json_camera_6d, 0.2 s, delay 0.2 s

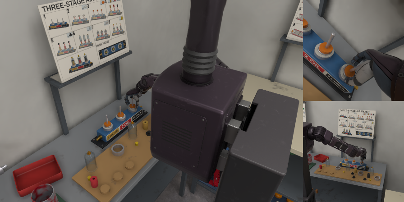R -104 19 1288, -2 82 58, -85 -32 42, 44, tips 12 11 104, 20 68 106, 5 67 106, -8 34 55, -18 34 49. Base. Camera 852, 2 -82 -58
{"arm": {"position": [-0.104, 0.019, 1.288], "rotation": [-0.522, 0.484, -0.702, -0.853, -0.316, 0.416], "gripper": 0.044, "thumb": [0.012, 0.011, 0.104], "index": [0.020, 0.068, 0.106], "middle": [0.005, 0.067, 0.106], "ring": [-0.008, 0.034, 0.055], "little": [-0.018, 0.034, 0.049]}, "base": [0.000, 0.000, 0.000]}

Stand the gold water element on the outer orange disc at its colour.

{"arm": {"position": [-0.102, -0.030, 1.252], "rotation": [-0.522, 0.484, -0.702, -0.853, -0.316, 0.416], "gripper": 0.044, "thumb": [0.012, 0.011, 0.104], "index": [0.019, 0.067, 0.106], "middle": [0.005, 0.068, 0.106], "ring": [-0.008, 0.034, 0.055], "little": [-0.018, 0.034, 0.050]}, "base": [0.000, 0.000, 0.000]}
